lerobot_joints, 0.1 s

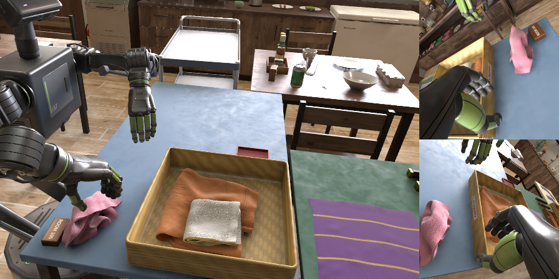R joints 106 75 -81 63 122 -97 -62, 442 -497 178, 5 7 -100, 50 86 9, 42, tips 15 18 124, 21 76 125, 4 75 125, -12 76 122, -28 78 109. L joints 91 0 -68 83 81 -74 11, 434 -179 151, 1 -4 -100, -31 95 -4, 41, tips 15 -19 124, 21 -75 125, 4 -75 125, -12 -76 122, -28 -77 109. Torso joints 242. Base. Camera 733 -1009 667, -8 85 -52, 99 13 5
{"right_j1.pos": 106.0, "right_j2.pos": 75.3, "right_j3.pos": -80.7, "right_j4.pos": 62.7, "right_j5.pos": 121.9, "right_j6.pos": -97.0, "right_j7.pos": -62.5, "right_grip.pos": 44, "right_thumb_x.pos": 14.9, "right_thumb_y.pos": 18.2, "right_thumb_z.pos": 124.3, "right_index_x.pos": 20.8, "right_index_y.pos": 75.7, "right_index_z.pos": 125.5, "right_middle_x.pos": 4.1, "right_middle_y.pos": 75.5, "right_middle_z.pos": 125.2, "right_ring_x.pos": -12.3, "right_ring_y.pos": 76.1, "right_ring_z.pos": 121.9, "right_little_x.pos": -27.5, "right_little_y.pos": 78.3, "right_little_z.pos": 109.4, "left_j1.pos": 90.8, "left_j2.pos": 0.2, "left_j3.pos": -67.5, "left_j4.pos": 83.1, "left_j5.pos": 80.7, "left_j6.pos": -73.6, "left_j7.pos": 10.6, "left_grip.pos": 43, "left_thumb_x.pos": 15.3, "left_thumb_y.pos": -18.9, "left_thumb_z.pos": 124.2, "left_index_x.pos": 21.4, "left_index_y.pos": -75.3, "left_index_z.pos": 125.4, "left_middle_x.pos": 3.5, "left_middle_y.pos": -75.1, "left_middle_z.pos": 125.4, "left_ring_x.pos": -12.5, "left_ring_y.pos": -75.8, "left_ring_z.pos": 121.5, "left_little_x.pos": -27.8, "left_little_y.pos": -77.2, "left_little_z.pos": 109.2, "t1.pos": 241.8, "forward.pos": 0.0, "left.pos": 0.0, "turn_left.pos": 0.0}

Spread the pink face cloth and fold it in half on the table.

{"right_j1.pos": 105.7, "right_j2.pos": 78.7, "right_j3.pos": -80.5, "right_j4.pos": 67.4, "right_j5.pos": 120.1, "right_j6.pos": -92.1, "right_j7.pos": -55.9, "right_grip.pos": 44, "right_thumb_x.pos": 15.0, "right_thumb_y.pos": 18.1, "right_thumb_z.pos": 124.3, "right_index_x.pos": 20.8, "right_index_y.pos": 75.8, "right_index_z.pos": 125.5, "right_middle_x.pos": 4.1, "right_middle_y.pos": 75.4, "right_middle_z.pos": 125.2, "right_ring_x.pos": -12.4, "right_ring_y.pos": 75.7, "right_ring_z.pos": 121.9, "right_little_x.pos": -27.5, "right_little_y.pos": 78.1, "right_little_z.pos": 109.4, "left_j1.pos": 90.0, "left_j2.pos": -1.0, "left_j3.pos": -69.3, "left_j4.pos": 83.4, "left_j5.pos": 78.1, "left_j6.pos": -70.7, "left_j7.pos": 12.7, "left_grip.pos": 43, "left_thumb_x.pos": 15.4, "left_thumb_y.pos": -18.7, "left_thumb_z.pos": 124.2, "left_index_x.pos": 21.4, "left_index_y.pos": -75.4, "left_index_z.pos": 125.4, "left_middle_x.pos": 3.6, "left_middle_y.pos": -75.2, "left_middle_z.pos": 125.3, "left_ring_x.pos": -12.4, "left_ring_y.pos": -75.1, "left_ring_z.pos": 121.5, "left_little_x.pos": -27.7, "left_little_y.pos": -77.3, "left_little_z.pos": 109.2, "t1.pos": 244.2, "forward.pos": 0.0, "left.pos": 0.0, "turn_left.pos": 0.0}
